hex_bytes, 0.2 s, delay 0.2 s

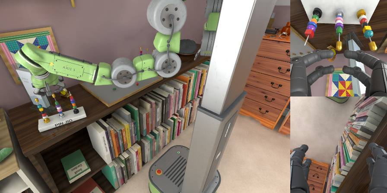R 469 463 1226, 0 100 0, -93 0 37, 126, tips 18 -74 147, 18 74 147, -18 74 147, -18 -74 147. L -453 373 641, -29 80 52, -87 0 -49, 17, tips 19 17 131, 18 -17 130, -18 -16 131, -18 16 131. Base. Camera 549, -2 55 83, 100 3 0

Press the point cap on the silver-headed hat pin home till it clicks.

8008008008008008000008008008008008008008008008008008008007F88077FF800800800E2B8007D98008008187FF8008248008007E0801800800800
